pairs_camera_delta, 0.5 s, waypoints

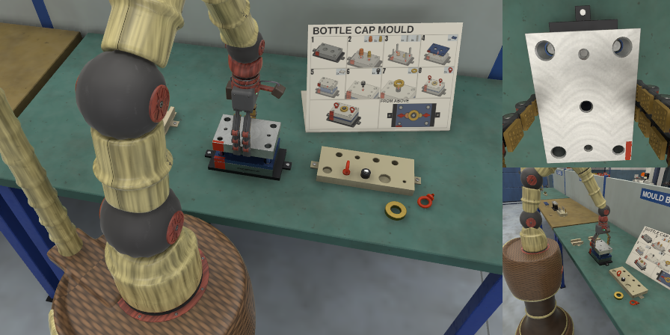R -10 -83 1215, 1 67 74, -22 72 -65, 109. Base. Camera 1807, -2 -67 -75

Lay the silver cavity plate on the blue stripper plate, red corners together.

position x=+1 y=+16 z=+18 rotation rx=+0.0 ry=+0.2 rz=+0.2 grip=-10 | base forward=+0 left=+0 turn_left=+0.0
